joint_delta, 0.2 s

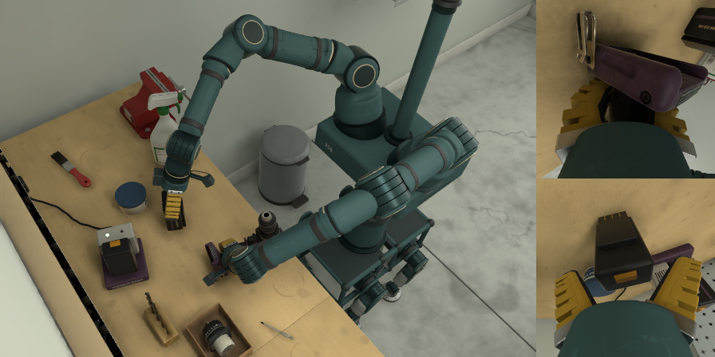R joints 19 53 35 79 -66 53 -113, 707 -183 100, 32 -2 -95, 46 88 14, 87. L joints 2 63 9 69 11 56 -13, 653 16 35, -12 -60 -79, -13 -78 61, 30. Torso joints 222. Camera 998 565 1234, -39 -46 -80, -79 61 3

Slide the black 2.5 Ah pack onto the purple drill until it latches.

R499503500496500501498461 L504507501498501496495470
